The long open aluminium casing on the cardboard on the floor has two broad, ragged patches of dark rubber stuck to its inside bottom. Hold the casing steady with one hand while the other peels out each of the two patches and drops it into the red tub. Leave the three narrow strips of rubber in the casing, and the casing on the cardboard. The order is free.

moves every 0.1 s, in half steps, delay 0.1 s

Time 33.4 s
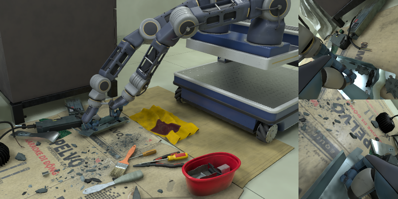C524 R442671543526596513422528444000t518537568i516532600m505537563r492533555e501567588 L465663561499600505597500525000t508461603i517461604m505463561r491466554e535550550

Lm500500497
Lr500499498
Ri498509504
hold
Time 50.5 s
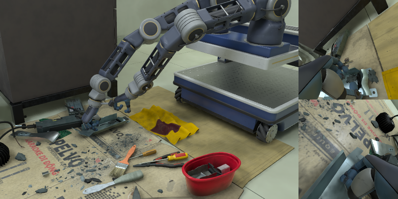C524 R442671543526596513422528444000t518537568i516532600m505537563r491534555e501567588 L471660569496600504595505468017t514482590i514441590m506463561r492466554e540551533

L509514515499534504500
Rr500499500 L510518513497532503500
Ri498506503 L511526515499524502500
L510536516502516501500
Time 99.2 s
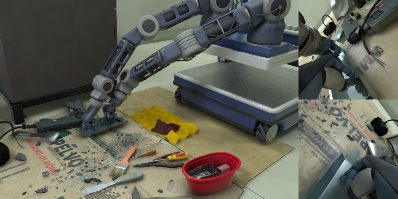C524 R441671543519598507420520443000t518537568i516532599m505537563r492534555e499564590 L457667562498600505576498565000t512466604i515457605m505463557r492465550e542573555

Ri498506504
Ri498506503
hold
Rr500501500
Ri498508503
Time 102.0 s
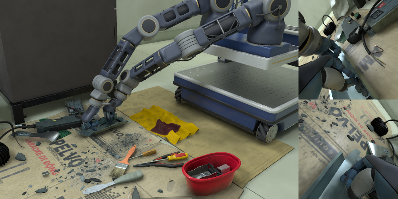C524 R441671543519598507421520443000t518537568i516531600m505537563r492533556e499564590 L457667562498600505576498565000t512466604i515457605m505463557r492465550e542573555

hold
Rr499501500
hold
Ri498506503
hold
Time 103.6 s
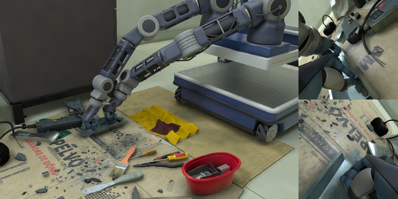C524 R441671543519598507421520443000t518537568i516531600m505537563r492534555e499564590 L457667562498600505576498565000t512466604i515457605m505463557r492465550e542573555

hold
Ri498506503
hold
hold
hold
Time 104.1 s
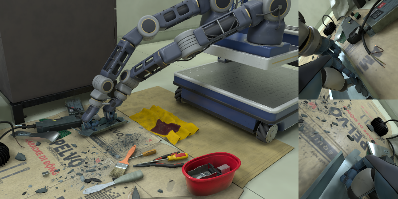C524 R441671543519598507421520443000t518537568i516531600m505537563r492533555e499564590 L457667562498600505576498565000t512466604i515457605m505463557r492465550e542573555

hold
hold
Ri499505503
hold
Rr500501501
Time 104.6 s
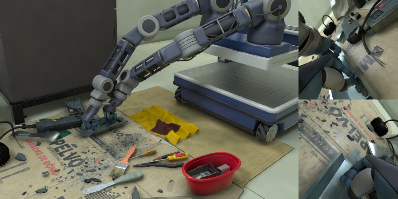C524 R441671543519598507421519443000t518537568i516531600m505537563r492533555e499564590 L457667562498600505576498565000t512466604i515457605m505463557r492465550e542573555

hold
hold
hold
Ri498506503
hold
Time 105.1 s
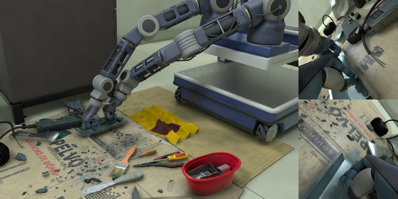C524 R441671543519598507420519443000t518537568i516531600m505537563r492534556e499564590 L457667562498600505576498565000t512466604i515457605m505463557r492465550e543573555

Ri498507503
hold
Rr500500499
hold
Lt501498499
Li501503499
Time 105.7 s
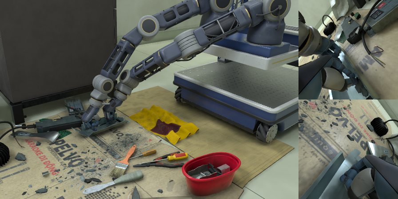C524 R441671543519598507420519443000t518537568i516531600m505537563r492534555e499564590 L457667562498600505576498565000t512466604i515457605m505463557r492465550e543573555

hold
Rr500499500
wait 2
Rr500500501
hold
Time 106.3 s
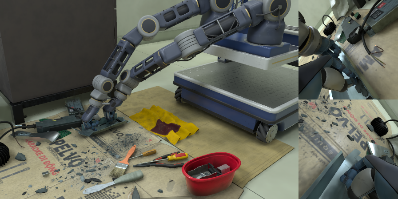C524 R441671543519598507421519443000t518537568i516531600m505537563r492533555e499564590 L457667562498600505576498565000t512467603i516458605m505463557r492465550e542573555

Lt501497499
Ri498506503
hold
hold
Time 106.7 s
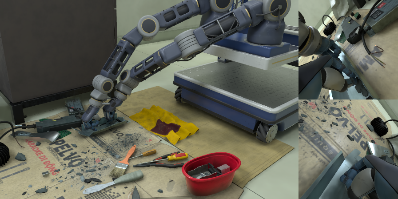C524 R441671543519598507420519443000t518537568i516531600m505537563r492533556e499564590 L457667562498600505576498565000t512466603i516458605m505463557r492465550e542573555

hold
Rr500501500
hold
Ri499505503
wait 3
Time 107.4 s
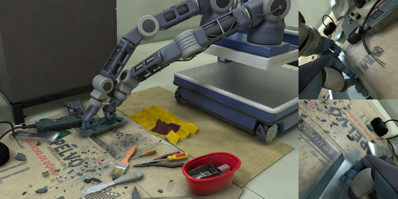C524 R441671543519598507420519443000t518537568i516531600m505537563r492534556e499564590 L457667562498600505576498565000t512466603i516458605m505463557r492465550e543573555

hold
Ri498506503
hold
Ri498507503
Rr500500499
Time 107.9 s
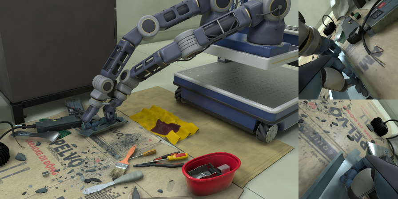C524 R441671543519598507420519443000t518537568i516531600m505537563r492534556e499564590 L457667562498600505576498565000t512466603i516458605m505463557r492465550e542573555

hold
Ri498507504 Li500503499
Rr500499500
hold
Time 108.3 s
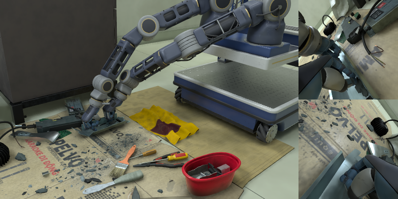C524 R441671543519598507420519443000t518537568i516531600m505537563r492534555e499564590 L457667562498600505576498565000t512466603i516458605m505463557r492465550e542573555

Ri498506503
hold
Ri498507503
hold
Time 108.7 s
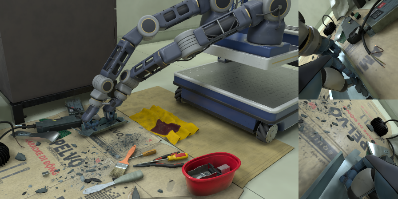C524 R441671543519598507420520443000t518536568i516530600m505537563r492533555e499564590 L457667562498600505576498565000t512466603i516458605m505463557r492465550e543573555

Ri498509503
Ri497512504r500501501
hold
Ri497512505
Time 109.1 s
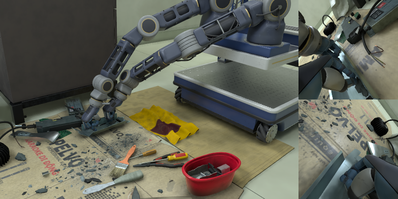C524 R441671543519598507420520443000t518537568i516532600m505537563r492534555e499564590 L457667562498600505576498565000t512466603i516458605m505463557r492465550e543573555

hold
hold
Ri497511505
Ri497510505
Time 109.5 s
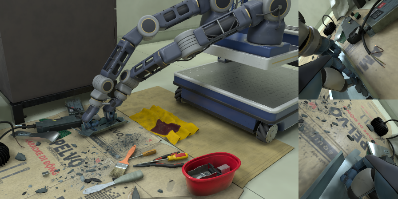C524 R442671543519598507421520443000t518537568i516532600m505537563r491534556e499564590 L457667562498600505576498565000t512466603i516458605m505463557r492465550e543573555

Ri498510505
Ri498509504 Lt501497499
Ri498509504r500500499
Ri498508504
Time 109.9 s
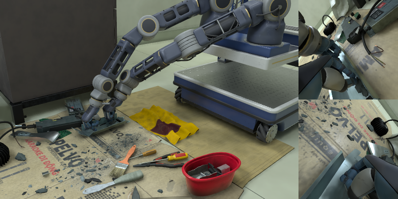C524 R441671543519598507421520443000t518537568i516532600m505537563r491534556e499564590 L457667562498600505576498565000t512466603i516458605m505463557r492465550e543573555

hold
hold
Ri498508504
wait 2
Rr501499501
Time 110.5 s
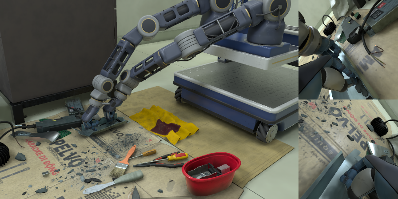C524 R441671543519598507421520443000t518537568i516531600m505537563r491534555e499564590 L457667562498600505576498565000t512466603i516458605m505463557r492465550e542573555

hold
hold
Ri498509504
hold
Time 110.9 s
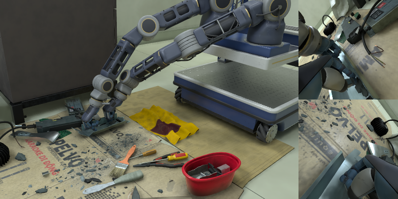C524 R441671543519598507421520443000t518537568i516531600m505537563r492533556e499564590 L457667562498600505576498565000t512466603i516458605m505463557r492465550e542573555

Rr500501500
hold
Rr499501499 L502502501499500502500t501500500i499500500m500500501r500501501
L505500504497500503500t500509501i499490502m500500503r500501503
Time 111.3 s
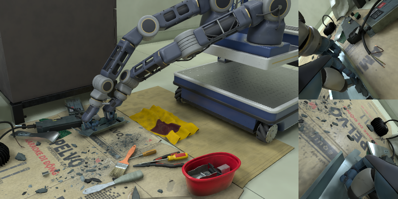C524 R441671543519598507421520442000t518537568i516531600m505537563r492534556e499564590 L457667562498600505576498565000t512466603i516458605m505463557r492465550e542573555

Ri498509504 L505500504499500504500t500518501i498480501m500500505r500501504
L505500507498500506500t500518500i498479500r500500504
Ri498510504 L505500507496500505500t500513500r500500503
L505502507497500503500t500506500
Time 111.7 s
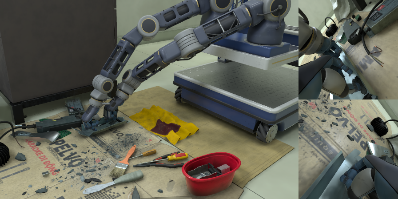C524 R441671543519598507420520443000t518537568i516531600m505537563r491534555e499564590 L458666563494600503576503565019t512482604i514439606m505463562r492466554e542571553

Rr500500501 L505502507499500504500i499498500
Ri498509504 L505502507498500506500
L505504504496500505500i500501500
Ri498508504 L506506505496500505500t501499500
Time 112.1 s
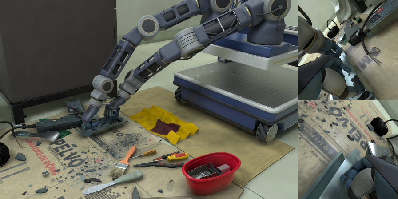C524 R441671543519598507420520443000t518537568i516532600m505537563r491534556e499564590 L459666565491600501576507565025t512486604i512435606m505463562r492466556e542570552

Rr501499500 L505508504
Ri498507504 L502510501
L500512500
Ri498506503 L499512502
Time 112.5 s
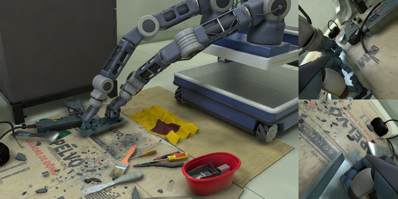C524 R441671543519598507421520443000t518537568i516532600m505537563r492533556e499564590 L460667565489599500576509565024t513485604i513436606m505463562r492466556e542571553

L502512501e498500512
L502512501e497498513
Rr500501500 L498510496
Ri499506503 L495510493
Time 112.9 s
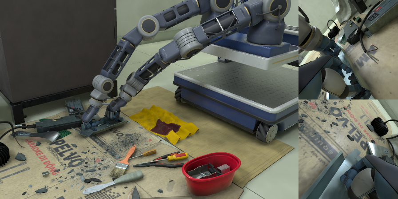C524 R441671543519598507421520442000t518537568i516531600m505537563r492533556e499564590 L460668565489599500576509565022t513484604i513436606m505463562r492466556e542571555

Ri499505503 L493510489t500501501
Rr499500500 L493510486
L493512486t499497500
L493512486t499493500
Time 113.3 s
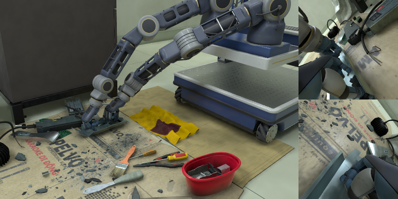C524 R441671543519598507421519443000t518537568i516531600m505537563r492534556e499564590 L458668563489599501576508565030t514492605i513436606m505463562r492466556e542572555

L491512485t499490500
L493510484t498486500
L496504486t498482499
L502492494t498482498
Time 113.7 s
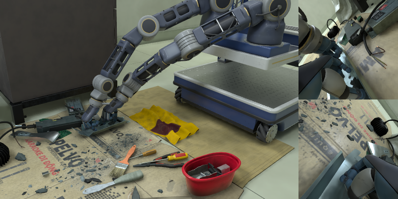C524 R441671543519598507420519443000t518537568i516531600m505537563r491534556e499564590 L456668561490599501576507565030t513491605i513436606m505463562r492466556e543573556

Rr501500500 L508482499504498498500t499489498
L510478498514494493500t500500499
L514482499514494493500t501505501
L517484504t501507501
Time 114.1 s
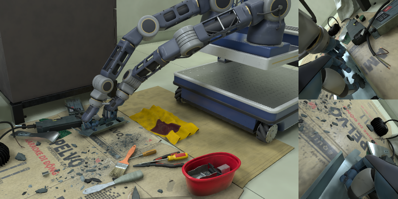C524 R441671543519598507420519443000t518537568i516531600m505537563r492534556e499564590 L458665561492600505574503567016t512477603i513436606m505463562r492466556e541568550

Ri498506503 L515492504t501505501
hold
hold
hold
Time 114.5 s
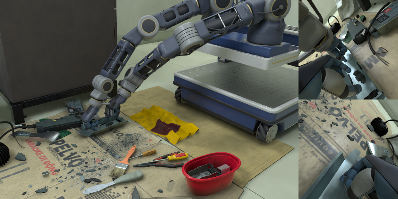C524 R441671543519598507421520443000t518537568i516531600m505537563r492534556e499564590 L461662561493599507574500568022t513484604i513436606m505463562r492466556e540564546

Ri498507503
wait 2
Lt500502500i500498500
Lt500509501i500490501
Rr499500500 Lt500518501i500482500
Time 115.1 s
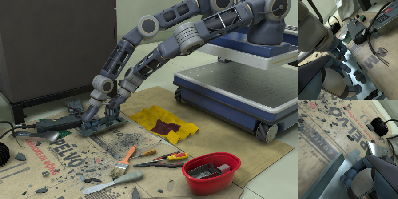C524 R441671543519598507421520442000t518537568i516531600m505537563r492534556e499564590 L461662561493599507574500567024t513485604i513435606m505463562r492466556e540564546

Ri498506503 Lt500523499i500479498
Lt500518497i500485497
Ri499505503 Lt500510498i500492498
hold
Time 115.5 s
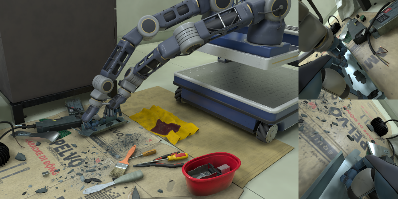C524 R441671543519598507420519443000t518537568i516531600m505537563r491534556e499564590 L461662561493599507574500567057t513508604i513413604m505463562r492466556e540564546

Rr501500500
hold
hold
hold
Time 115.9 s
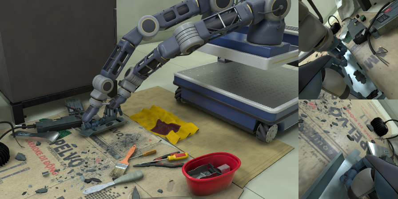C524 R441671543519598507420519443000t518537568i516531600m505537563r492534556e499564590 L461662561493599507574500567061t513510603i513411604m505463562r492466556e540564546

hold
hold
hold
hold
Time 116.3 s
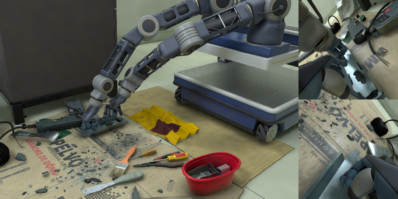C524 R441671543519598507421519443000t518537568i516531600m505537563r492534556e499564590 L461662561493599507574500567061t513510603i513411604m505463562r492466556e540564546

Ri498506503
hold
hold
Ri498507503
hold
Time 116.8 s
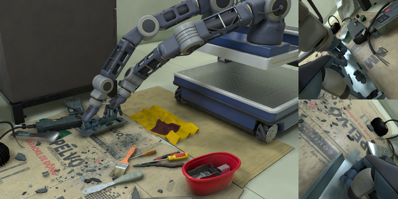C524 R441671543519598507421520443000t518537568i516531600m505537563r492534556e499564590 L461662561493599507574500567061t513510603i513411604m505463562r492466556e540564546

Rr499500500
hold
hold
hold
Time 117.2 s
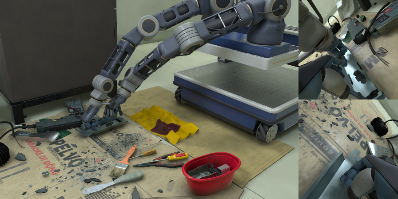C524 R441671543519598507421520443000t518537568i516531600m505537563r491534556e499564590 L461662561493599507574500567061t513510603i513411604m505463562r492466556e540564546

Ri498506503r501500500
hold
hold
Ri499505503
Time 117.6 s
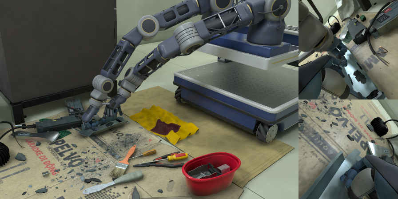C524 R441671543519598507420519443000t518537568i516531600m505537563r492534556e499564590 L461662561493599507574500567061t513510603i513411604m505463562r492466556e540564546

hold
hold
hold
hold
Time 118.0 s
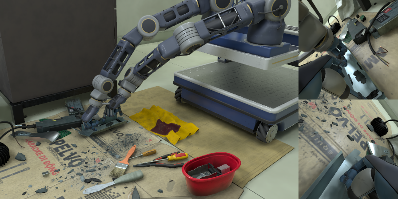C524 R441671543519598507421519443000t518537568i516531600m505537563r492534556e499564590 L461662561493599507574500567061t513510603i513411604m505463562r492466556e540564546

hold
hold
hold
hold
Ri498506503
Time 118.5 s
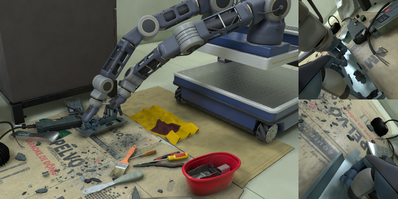C524 R441671543519598507421520443000t518537568i516531600m505537563r492534556e499564590 L461662561493599507574500567061t513510603i513411604m505463562r492466556e540564546

hold
hold
Ri498507503r499500500
hold
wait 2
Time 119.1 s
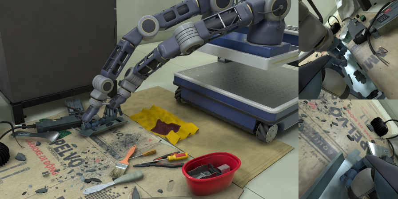C524 R441671543519598507420520443000t518537568i516531600m505537563r491534556e499564590 L461662561493599507574500567061t513510603i513411604m505463562r492466556e540564546

Rr501500500
hold
Ri498506503
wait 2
Ri499505503
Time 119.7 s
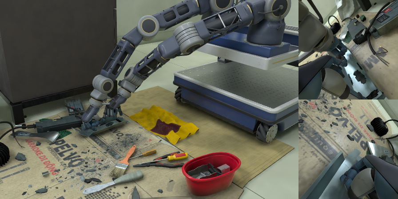C524 R441671543519598507421520443000t518537568i516531600m505537563r492534556e499564590 L461662561493599507574500567061t513510603i513411604m505463562r492466556e540564546

hold
hold
hold
L490512497503498500500t500497501i500502501
